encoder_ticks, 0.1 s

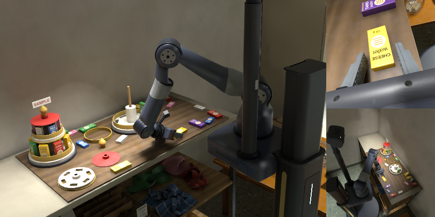R joints -51 67 87 -44 78 -21, 381 161 24, 19 -84 -50, -97 -22 0, 50. Torso joints 588. Base. Camera -925 1080 890, 76 -50 -42, -57 -82 -6
1463,2814,3033,1548,2933,1815,50,588,0,0,2048

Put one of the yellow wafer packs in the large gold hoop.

1463,2815,3032,1548,2934,1814,31,588,0,0,2048
